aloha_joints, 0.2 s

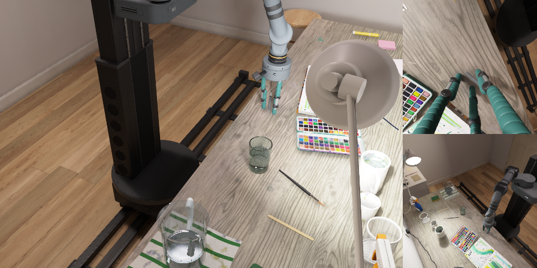R joints 48 -71 78 81 -6 24 -86, 535 36 764, 0 0 -100, -98 -22 0, 41. Torso joints 864. Base. Camera 912 -1254 1674, -36 69 -62, 89 46 0
[0.846, -1.239, 1.364, 1.422, -0.104, 0.414, -1.506, 0.32, 0.864, 0.000, 0.000, 0.000]

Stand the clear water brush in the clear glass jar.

[0.846, -1.239, 1.364, 1.423, -0.104, 0.413, -1.506, 0.14, 0.864, 0.000, 0.000, 0.000]
